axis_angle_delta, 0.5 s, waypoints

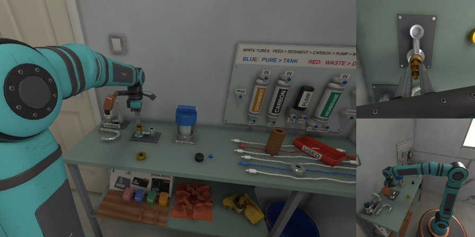R 639 -69 99, 0 0 -100, -100 -8 0, 15. Camera -101 -229 501, 88 -6 -47, -5 -100 3

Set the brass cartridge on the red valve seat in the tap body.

position: -0.1 -0.1 -2.0; gripper: 0.0
